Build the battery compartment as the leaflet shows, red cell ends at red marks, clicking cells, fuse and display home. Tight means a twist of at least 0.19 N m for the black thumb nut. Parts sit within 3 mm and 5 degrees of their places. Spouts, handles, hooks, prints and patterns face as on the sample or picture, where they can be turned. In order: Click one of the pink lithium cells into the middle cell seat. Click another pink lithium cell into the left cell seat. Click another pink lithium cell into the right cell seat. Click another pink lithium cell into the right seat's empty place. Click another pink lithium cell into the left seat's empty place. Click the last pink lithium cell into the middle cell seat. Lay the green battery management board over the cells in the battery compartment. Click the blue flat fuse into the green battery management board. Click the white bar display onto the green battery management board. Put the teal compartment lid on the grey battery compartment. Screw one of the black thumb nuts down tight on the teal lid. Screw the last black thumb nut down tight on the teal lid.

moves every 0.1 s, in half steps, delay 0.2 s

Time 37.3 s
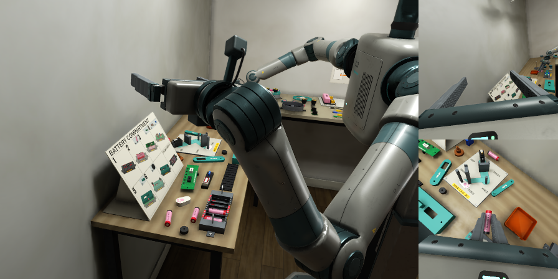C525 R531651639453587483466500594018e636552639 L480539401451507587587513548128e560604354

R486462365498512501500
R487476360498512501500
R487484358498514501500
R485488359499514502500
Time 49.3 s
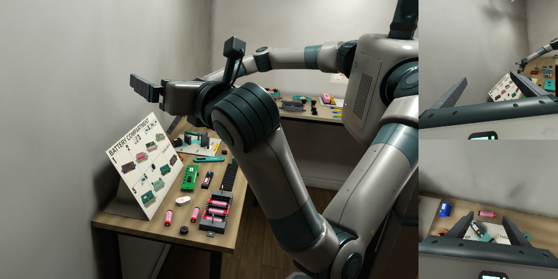C525 R457655608449586509517500599085e569563614 L480539401451507587587513548128e560604354

hold
R485532500501500502494
R471566500501502502500e459544449
R463580502e448556436
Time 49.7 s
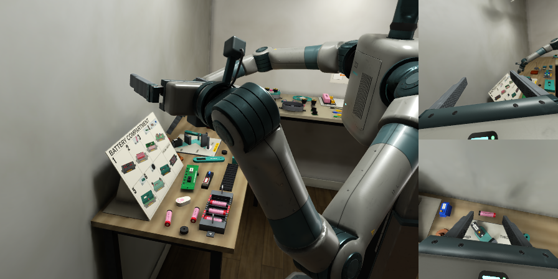C525 R457655608449586509517500599085e569563614 L480539401451507587587513547128e560604354

R466572504e453552436
R476550503
R486532502
R494516502
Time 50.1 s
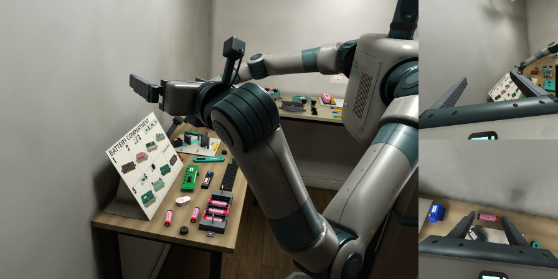C525 R451668608449586509518500598079e563570607 L480539401451507587587513548128e560604354

R498506501500500500500
hold
hold
hold
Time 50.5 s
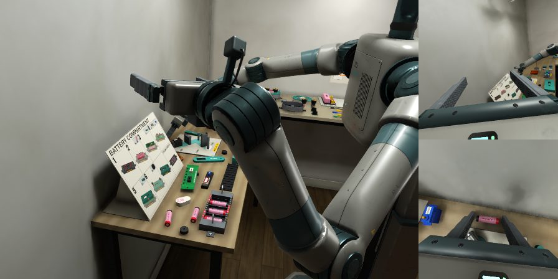C525 R450671608449586509518500598079e561573603 L480539401451507587587513548128e560604354

hold
R504496501500500500460
R504496501500500500460
R504496499500500500460
R502496499501500502490
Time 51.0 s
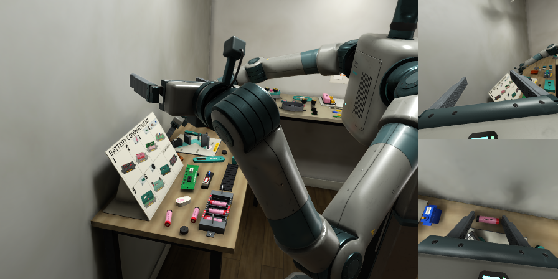C525 R450671608449586509518500598077e560574602 L480539401451507587587513548128e560604354

R502496499501500502490
R504496499500500500490
R504498499
hold
